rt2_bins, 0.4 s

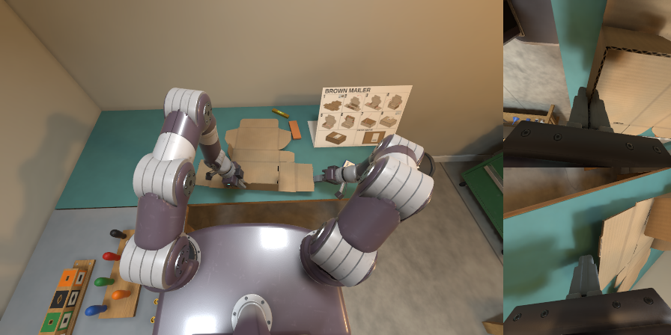R 417 -309 799, 27 58 -77, -5 80 59, 0. L 384 27 833, -5 -40 -91, 99 -13 0, 7. Base. Head -2 60. Camera 11 -5 1623, 50 -1 -86, -3 -100 0

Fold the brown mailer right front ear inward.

0 133 155 167 128 128 128 255 128 128 128 128 128 128 255 128 128 128 128 128
